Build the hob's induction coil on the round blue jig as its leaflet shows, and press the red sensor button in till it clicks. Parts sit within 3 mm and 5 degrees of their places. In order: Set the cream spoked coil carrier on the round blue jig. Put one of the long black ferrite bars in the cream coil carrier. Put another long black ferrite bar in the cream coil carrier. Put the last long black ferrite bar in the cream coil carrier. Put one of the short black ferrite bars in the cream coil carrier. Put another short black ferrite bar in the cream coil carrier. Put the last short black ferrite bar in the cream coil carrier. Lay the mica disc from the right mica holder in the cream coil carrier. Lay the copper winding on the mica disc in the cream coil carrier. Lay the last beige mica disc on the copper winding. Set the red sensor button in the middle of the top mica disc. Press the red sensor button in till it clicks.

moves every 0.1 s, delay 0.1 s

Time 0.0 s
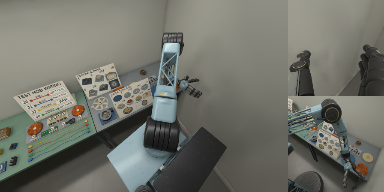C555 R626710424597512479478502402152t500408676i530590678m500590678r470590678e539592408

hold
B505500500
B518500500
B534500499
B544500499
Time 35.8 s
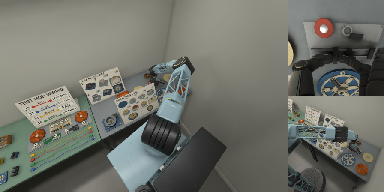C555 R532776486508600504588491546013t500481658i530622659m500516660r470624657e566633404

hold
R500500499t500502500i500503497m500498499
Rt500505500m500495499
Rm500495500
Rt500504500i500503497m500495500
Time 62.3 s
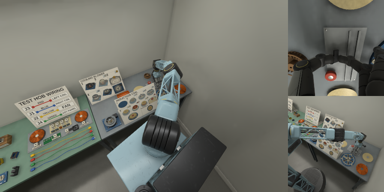C555 R537773505501600498544498410007t500483657i530613666m500514660r470613666e551649407

R506485468500499500500
R507492459
R508497452499499500500
R508499448e531467488
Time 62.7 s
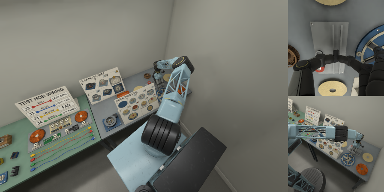C555 R539769491501600499545499411007t500483657i530613666m500514660r470613665e566632405

R509499444499499501500
R509499442499498501500
R510499442
R509500444498499500500
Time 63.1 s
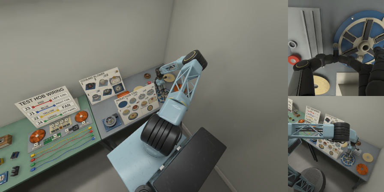C555 R543768467501600499547499412007t500483657i530613666m500514660r470614665e578618398

R508500448498499500500
R506500459
R505500471
R502500484
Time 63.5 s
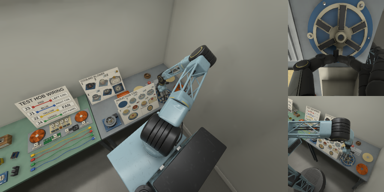C555 R546768447501600498548498412007t500483657i530613666m500514660r470614665e584607394

hold
hold
hold
R499507500
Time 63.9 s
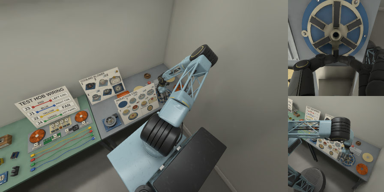C555 R547768444501600498548497412007t500483657i530613666m500514660r470614665e585605393

R498514500
R498514500
R499509500
R501504500
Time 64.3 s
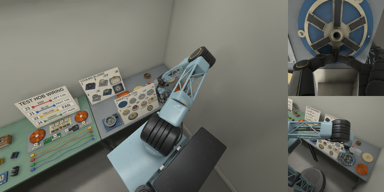C555 R546773444501600497548497412007t500483657i530613666m500514660r470614665e584609394

R502502501
R501501501
R499501500
R498501499
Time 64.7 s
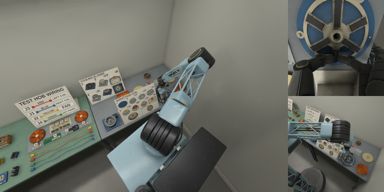C555 R547774444501600497548497412007t500483657i530613666m500514660r470614665e584611394

R498501498
R500501499
R502501500
hold
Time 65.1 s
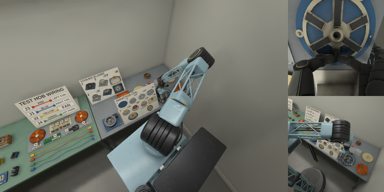C555 R546775444501600497548497412007t500483657i530613666m500514660r470614665e584611394

R501501501
R500501501
R498501500
R498501499
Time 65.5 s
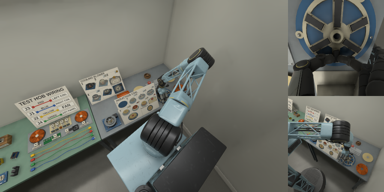C555 R547775445501600497548497412007t500483657i530613666m500514660r470614665e584611394

R499501498
R500501498
R501501499m500499499
R501501500m500499500
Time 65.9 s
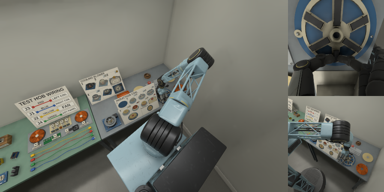C555 R546776444501600497548497412007t500483657i530613666m500514660r470614665e584611394

R501501501t500499500m500501500
R500501501
Rt500498500m500501500
Rt500498500m500502500
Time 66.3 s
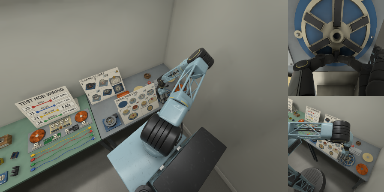C555 R546776444501600497548497412009t500483658i530613666m500515660r470614665e584612395

hold
hold
Ri500504497m500501500r500504497
R500495500t500498500i500508495m500503500r500507495
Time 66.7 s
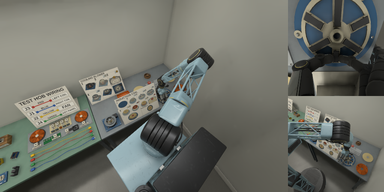C555 R546776444501600497548497412012t500481658i530613666m500516660r470614665e584612395

R500485500t500494500i500509493m500506500r500509493
R503476505501498499500t500491501i500507495m500509500
R508474516502496499500t500489501i500504496m500511500r500505496
R513480529503493498500t500489501m500510500
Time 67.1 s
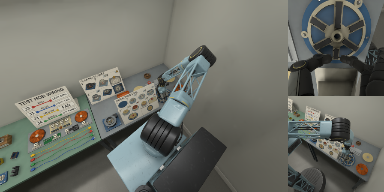C555 R547769446502600499550498413024t500475658i530623659m500523660r470622659e584607394

R519489542504490497500t500492500i500501499
R523495550505488496500t500495500
R524498552505488496500t500498500
R523498551506488496500
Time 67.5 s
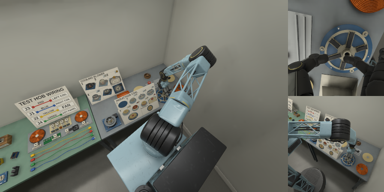C555 R556764464506600505562500422041t500467658i530624657m500531660r470625657e585608393

R522498547506489496500
R519498541505490496500
R514499531504492497500
R509499519503495498500
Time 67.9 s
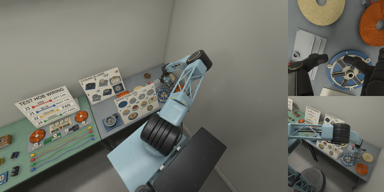C555 R565764483510599512574501432042t500466658i530624657m500531660r470625657e583615395

R504499508
R501499502
R500500500
R500500500501500500500
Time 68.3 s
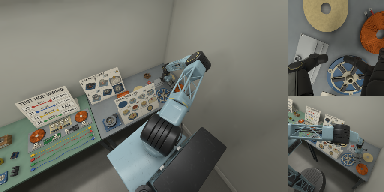C555 R567763487511598514576501435042t500466658i530624657m500531660r470625657e583618396

hold
hold
R504500509501498499500t500498500m500502500
R509500518502496498500t500495503m500505503
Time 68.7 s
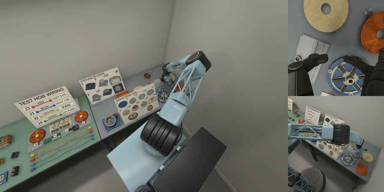C555 R567763487511598515576502435042t500466658i530624657m500531660r470625657e583617396

R511501523502495498500t500491508m500509508
R510501524503494498500t500491512m500509512
R510501524503494498500t500488515m500506512
R511500524503494498500t500488511m500511510
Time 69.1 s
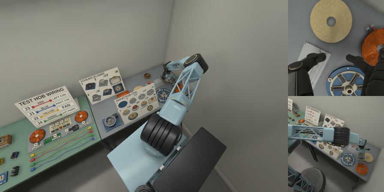C555 R572764497512597519581501442061t500457667i530624657m500541670r470625657e581623397

R512501523503494498500t500488506m500512506
R512500524503494498500t500489502m500513503
R511500523503495498500t500489500m500512501
R511500524503495498500t500489499m500512500
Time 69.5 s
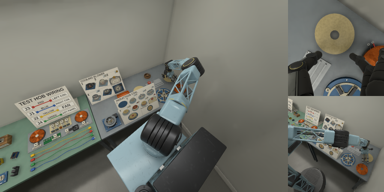C555 R577764508513596523586501449089t500442677i530624657m500555678r470625657e579630398

R511500524503494498500t500489499m500512500
R511500524504494498500t500489500m500512500
R510500522504495498500t500487500m500512500
R509501518503496498500t500487500m500511500
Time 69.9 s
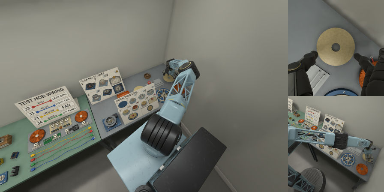C555 R582764518513595528590501456116t500430676i530624657m500569678r470625657e576638399

R505500510t500488500m500511500
R501500503t500489500m500511500
Rt500489500m500511500
Rt500490500m500509500
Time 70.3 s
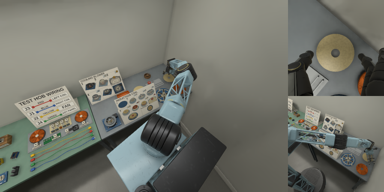C555 R583764522514594530591500459144t500416676i530624657m500584678r470625657e573643400

hold
hold
hold
hold
R500509500
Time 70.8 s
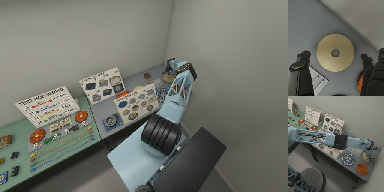C555 R583764522514594531591500459152t500407676i530624657m500591678r470625657e573643400

R500518500
R500523500
R500520501
R500516500
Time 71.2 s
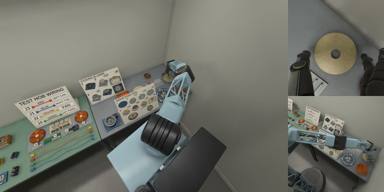C555 R583770522513594530591500459152t500407676i530624657m500591678r470625657e571649400

R500512499
R500506500
hold
R500500500500500500500
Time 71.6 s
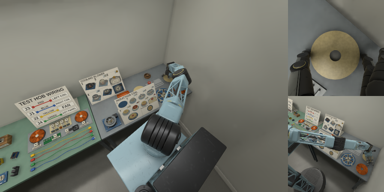C555 R584775522514594530591500459152t500407676i530624657m500591678r470625657e568655400

Rt500502500m500498500
Rt500505500m500495500
R500500500
Rt500504500m500496500
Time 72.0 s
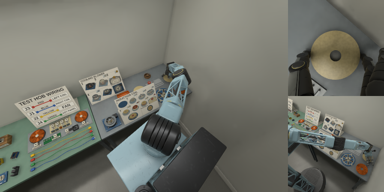C555 R584775522514594530591500459152t500410676i530624657m500587679r470625657e567655400

Rt500504500m500496500
Rt500505500
Rt500502500m500499500
Rt500503502i500498502m500496502r500498502
Ri500493506m500494502r500495504
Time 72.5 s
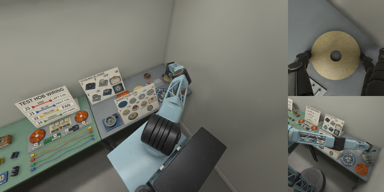C555 R584775522513594530591500459149t500413675i530624657m500585678r470625657e568655400

Rt500504502m500493502r500494505
Ri500492506r500494505
Ri500493505r500492506
Ri500493505
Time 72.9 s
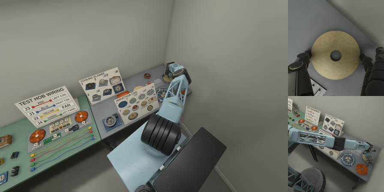C555 R584775522514594530591500459148t500413676i530618663m500584679r470619662e568655400

R500499500i500493505r500494504
R500491500r500495503
R499480499
R498469496r500497502
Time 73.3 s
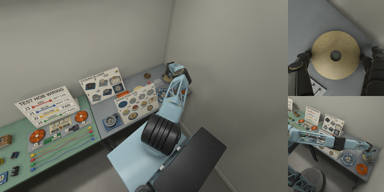C555 R584774522514594530591500459148t500413676i530610668m500584678r470611667e569653400

R496466489500499500500
R493476477500498500500
R489490466
R486498457499498501500e520458490
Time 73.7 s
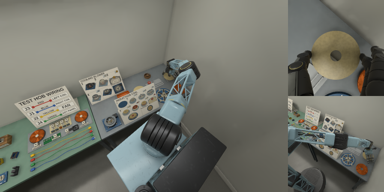C555 R582762517514594531592500460148t500413676i530609669m500584678r470609669e578636398

R484499453499497501500
R483499449499496500500
R482500447499497500500
R482499448499497501500
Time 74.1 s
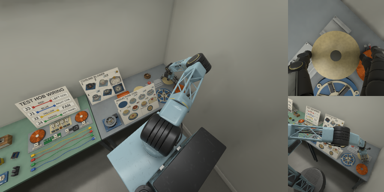C555 R575763497513594532593500464148t500413676i530609669m500584678r470608669e585618394

R482499449499497501500
R482500449499497500500e506476491
R482500449499497500500e511482488
R483500450499497501500e516489486
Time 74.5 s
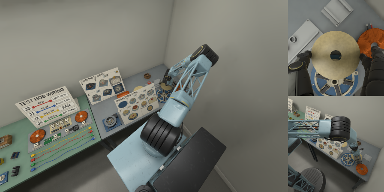C555 R568762476511594532595500468148t500413676i530609669m500584678r470608669e586604392

R484499453499497501500e518492485
R486501460e518499486
R489500471500498500500e512499490
R493500482e507500494
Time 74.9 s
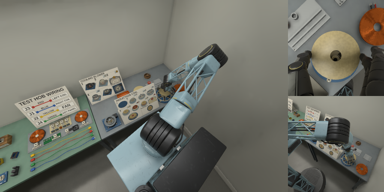C555 R561762456510594532596500471148t500413676i530609669m500584678r470608669e594601385

Re502499498
hold
hold
hold
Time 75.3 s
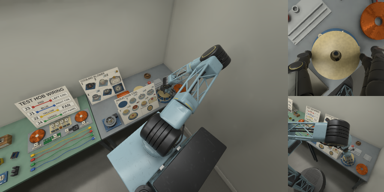C555 R559762451509594533596500472148t500413676i530609669m500584678r470608669e596600383

R500511499499500500500
R501522499
R501523500e505524501
R501516500e506520499
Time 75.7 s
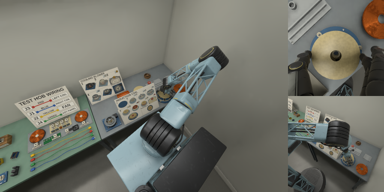C555 R559766451509594532596500473148t500413676i530609669m500584678r470608669e595604385

R500512499e503514500
R499510500t500503500m500495501e501511501
Rt500501500m500498500e501506500
R500501500t500499500m500501500
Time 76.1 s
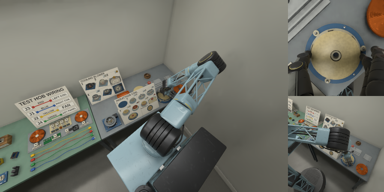C555 R560773451509594532596500473148t500413676i530609669m500584678r470608669e597611385

hold
Rt500499501
Rm500501501
Rt500497500m500503500
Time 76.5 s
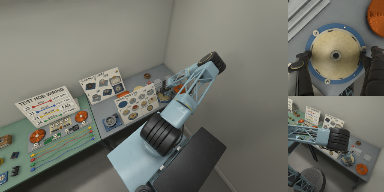C555 R560773451509594532596500473150t500412676i530609669m500585678r470608669e597611385

Rt500497500m500505500
Rt500497500
Rt500498500m500503500
Rt500498500
Rt500500501
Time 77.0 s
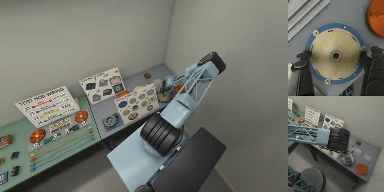C555 R560773451509594532596500472152t500407676i530609669m500591678r470608669e597611385

Rm500498500
hold
hold
R501487500
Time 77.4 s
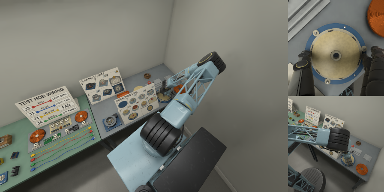C555 R560773451509594532596500472152t500407676i530609669m500590678r470608669e597611385

R502475500500498499500t500501499m500499501
R506472503500491498500i500505496r500505497
R510478505499483497500t500500499i500510493m500501500r500510493
R516488507498476496500i500513491r500512491
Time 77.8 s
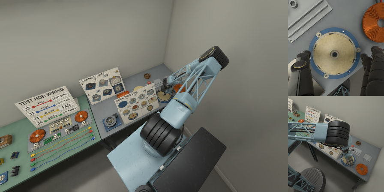C555 R561764452508594533598498481152t500409676i530610668m500590679r470611668e596603385

R519496508497471496500t500498500i500511492r500510492
R520500509497469496500t500499500i500507494r500507494
R520499510498469495500r500505496
R520500509498469495500
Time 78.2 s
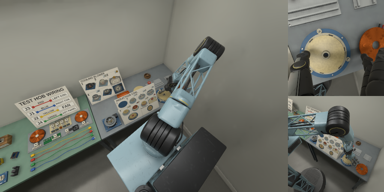C555 R569762455500595531597492524152t500407676i530623659m500590678r470622659e585592389

R520500509498469495500i500504497
R520500509497470495500
R520500509497470495500i500503497
R519500509498469495500
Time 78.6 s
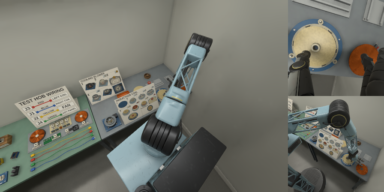C555 R577762459494596527575487565152t500408676i530624657m500590678r470625657e572590396

R519501508498469495500
R520501509498470494500
R519500510498470495500
R518500510498469495500
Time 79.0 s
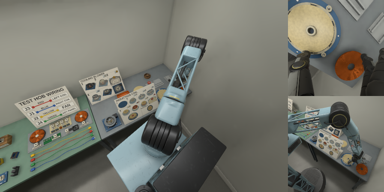C555 R586762463490598520536485592152t500408676i530625657m500590678r470625657e568594399

R520500509498469495500e499514504
R519500510498470495500e498514504
R518500510498470495500
R519501509498470495500
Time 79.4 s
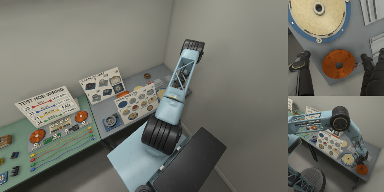C555 R594762467490599512489487599152t500408676i530625657m500590678r470625657e568599401

R520500509498469495500
R518500509498469495500
R518500510498470495500
R518501509498470495500
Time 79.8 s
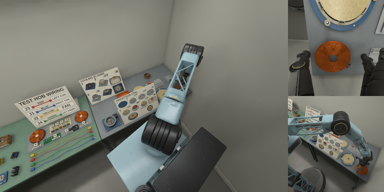C555 R602762471493600505445493583152t500408676i530625657m500590678r470625657e570606401

R517501508498471495500
R514500507499477496500
R510500505499483497500
R506499503499491498500
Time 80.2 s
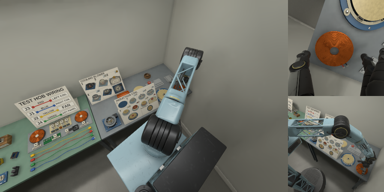C555 R609763474499600500417499556152t500408676i530625657m500590678r470625657e572612401

hold
hold
hold
hold
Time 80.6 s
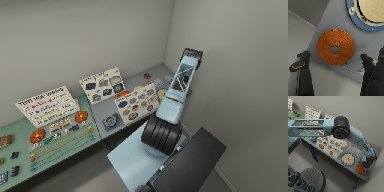C555 R610763475500600499414500552152t500408676i530625657m500590678r470625657e572614401

R500509499
R501519499501499500500
R501523499
R501520500
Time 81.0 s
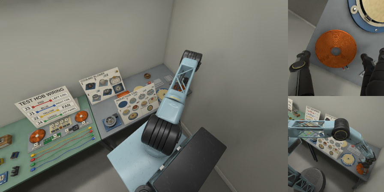C555 R610768474500600500414500551152t500408676i530625657m500590678r470625657e572617401

R500517499500500500500
R500513500
R500507500
hold
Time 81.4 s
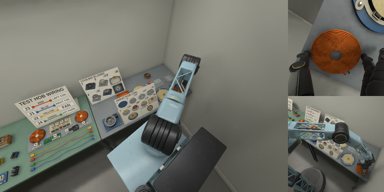C555 R611775474500600500414500551152t500408676i530625657m500590678r470625657e573624401

hold
Rt500502500m500498500
Rt500505500m500495500
hold
Rt500504500m500496500
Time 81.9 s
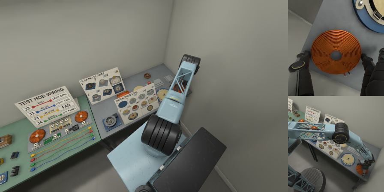C555 R611775474500600500414500551152t500410676i530625657m500588679r470625657e573625401

Rt500504500m500499500
Rt500508503i500497503m500486504r500498501
Rt500519505i500493506m500468506r500495504
Rt500528506m500453505r500492506
Ri500492506m500455505r500492506
